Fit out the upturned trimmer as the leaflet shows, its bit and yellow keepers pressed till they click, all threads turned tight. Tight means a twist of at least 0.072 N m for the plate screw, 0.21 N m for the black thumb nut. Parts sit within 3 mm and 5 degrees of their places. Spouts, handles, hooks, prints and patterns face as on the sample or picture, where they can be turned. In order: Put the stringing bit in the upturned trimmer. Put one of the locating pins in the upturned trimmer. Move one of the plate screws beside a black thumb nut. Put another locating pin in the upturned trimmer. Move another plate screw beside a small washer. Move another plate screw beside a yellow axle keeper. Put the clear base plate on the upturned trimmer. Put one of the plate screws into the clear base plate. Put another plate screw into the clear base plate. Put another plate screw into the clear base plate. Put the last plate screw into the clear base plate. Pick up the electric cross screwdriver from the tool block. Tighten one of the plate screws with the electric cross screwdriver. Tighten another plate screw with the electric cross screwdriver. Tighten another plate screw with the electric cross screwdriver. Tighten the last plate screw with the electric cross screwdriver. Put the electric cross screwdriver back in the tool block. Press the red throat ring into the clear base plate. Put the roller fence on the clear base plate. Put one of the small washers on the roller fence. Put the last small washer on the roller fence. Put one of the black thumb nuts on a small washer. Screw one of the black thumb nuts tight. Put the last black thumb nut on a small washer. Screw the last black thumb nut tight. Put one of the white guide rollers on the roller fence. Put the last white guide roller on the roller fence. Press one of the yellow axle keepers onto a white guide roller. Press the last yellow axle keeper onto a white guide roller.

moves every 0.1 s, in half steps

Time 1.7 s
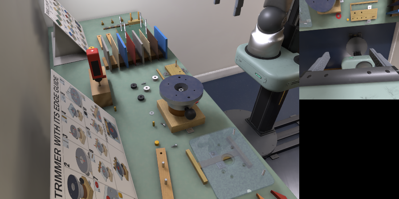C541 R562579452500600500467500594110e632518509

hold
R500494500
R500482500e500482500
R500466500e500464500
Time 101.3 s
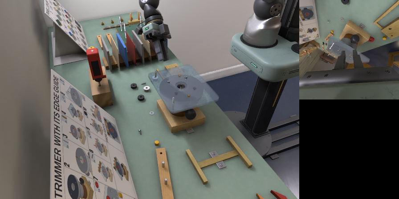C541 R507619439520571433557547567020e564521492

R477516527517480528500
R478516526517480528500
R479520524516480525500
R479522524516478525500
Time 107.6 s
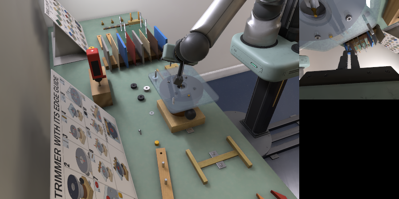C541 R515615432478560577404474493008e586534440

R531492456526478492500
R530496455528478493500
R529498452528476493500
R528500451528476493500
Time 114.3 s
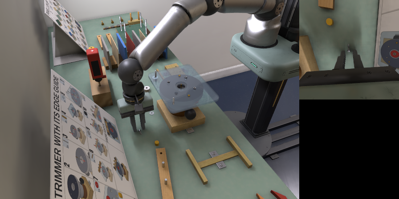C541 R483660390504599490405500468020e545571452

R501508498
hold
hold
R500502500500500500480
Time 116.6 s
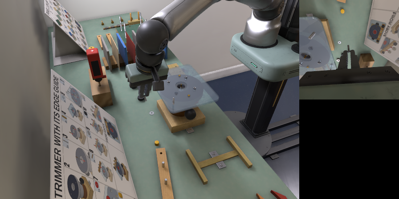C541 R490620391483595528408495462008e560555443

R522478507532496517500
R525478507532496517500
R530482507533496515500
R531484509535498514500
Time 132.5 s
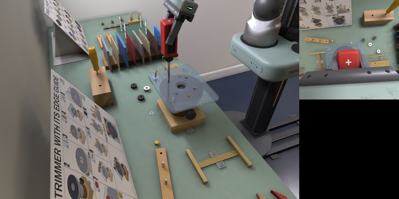C541 R508585412463592488470500595042e597509475

hold
hold
R498522499
hold
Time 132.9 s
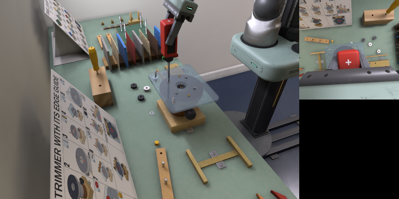C541 R508585412463592488470500595042e597509475

hold
hold
hold
hold
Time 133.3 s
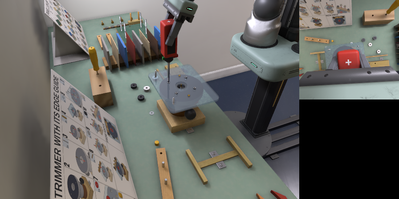C541 R508585412463592488469500595042e596509475

hold
hold
hold
R499520502
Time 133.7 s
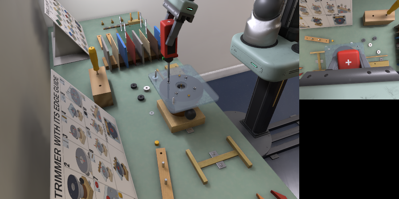C541 R508585412463592487468500595042e596509475

hold
hold
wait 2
R500508500
R500492500
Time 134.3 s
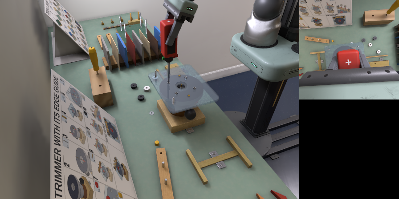C541 R508585412463592488469500595042e597509476

R504476498
R515458494501504498500
R545450481
R575444467
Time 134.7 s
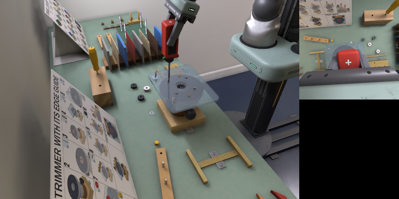C541 R511583410462592490470498595042e599508476

R589466462
R568504466
R552510474
R537512485
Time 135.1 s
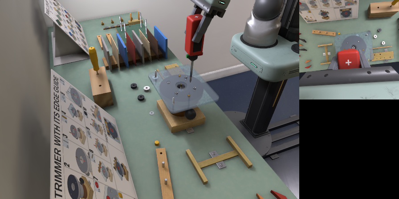C541 R527579403463592489471500596042e605506478

R515516494
R504512498
R500504500
hold
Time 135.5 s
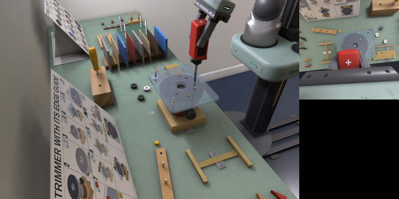C541 R529582402463592489470500596042e605506477

hold
R500504500498500499500
R500512500500500497500
R502516501
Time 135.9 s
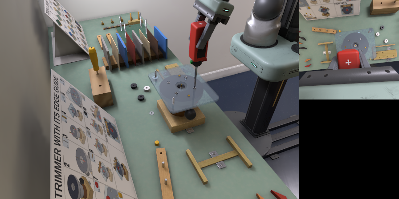C541 R529584402464593489470500596042e605506477

R502516501
R502516501
R500520500
hold
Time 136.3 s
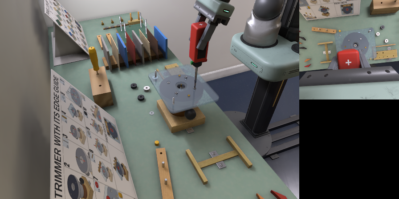C541 R529584402464593488470501595042e605506477

hold
hold
R498520499
R498522499
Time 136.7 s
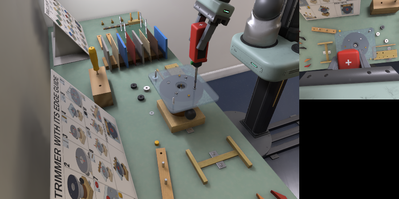C541 R529584402464593488470500595042e604506477

hold
hold
hold
hold
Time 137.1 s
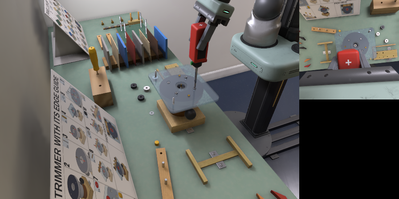C541 R529585402464593489470500595042e604506477

R500522500
hold
hold
R498522499
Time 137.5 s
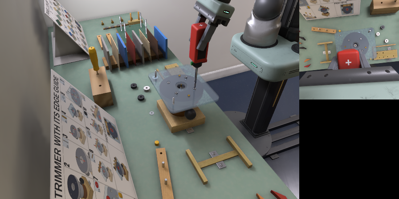C541 R529585402464593488470500595042e605506477

hold
hold
hold
R498522499
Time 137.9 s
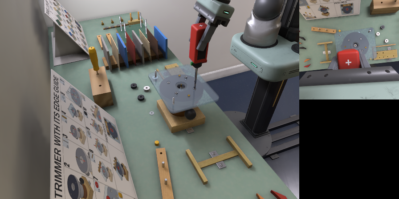C541 R529585402464593489470500595042e604506477

hold
hold
R499522502
hold
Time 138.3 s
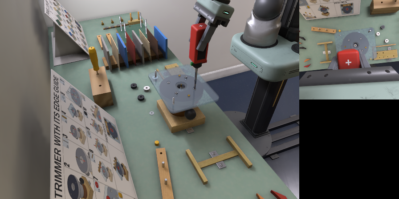C541 R529585402464593488470501595042e604506477

R498522499
R498522499
hold
hold
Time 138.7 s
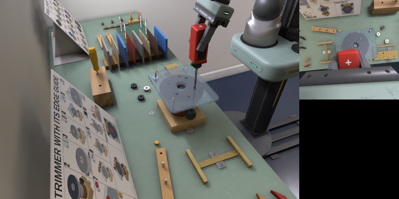C541 R529585402464593488469500595042e604506477

hold
hold
hold
hold
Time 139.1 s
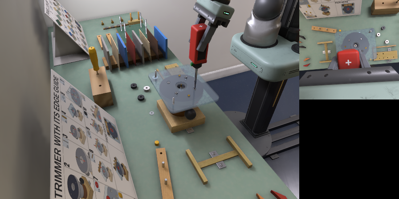C541 R529585402464593488469500595042e604506477

hold
hold
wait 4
R500506500
R499490502
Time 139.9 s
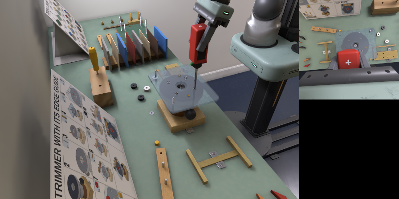C541 R529585402464593488469500595042e604506477

R496472509
R492454524
R483448555
R477452580
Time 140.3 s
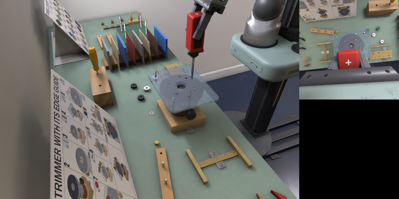C541 R527578410464593488470501596042e606505481

R480502560
R484518538
R493516522
R498512506
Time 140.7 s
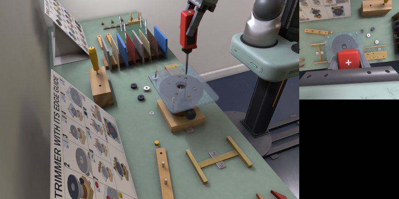C541 R524582417464593489470500595042e607504486

hold
hold
hold
R502504501
R502512501
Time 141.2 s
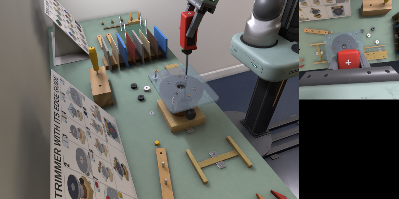C541 R524583417464593489470500596042e606504485

R500516500
R500516500
R502516501
R500518500
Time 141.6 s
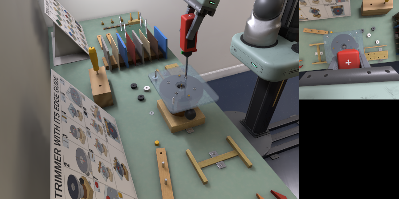C541 R524584417464592488470500596042e606504485

hold
R500520500
R500520500
hold
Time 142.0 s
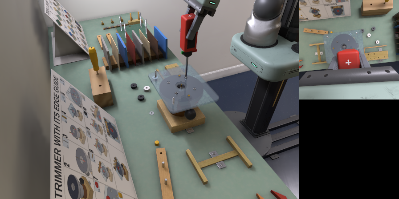C541 R524584417464592488470500595042e606504485

R498520499
hold
hold
R500520500
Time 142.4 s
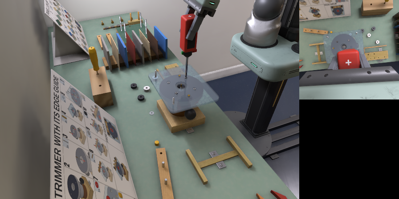C541 R524585417464593489470500595042e606504485

hold
R500520500
hold
R498520499
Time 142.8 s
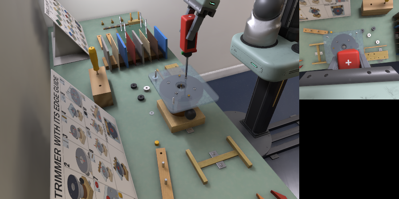C541 R524585417464592488470500595042e606504485

R498522499
hold
hold
hold
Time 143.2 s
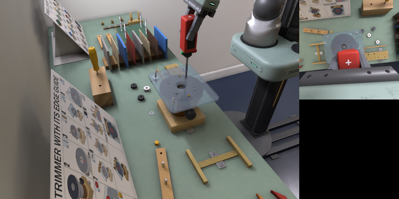C541 R524585417464593489470500595042e606504485

hold
R500522500
hold
hold
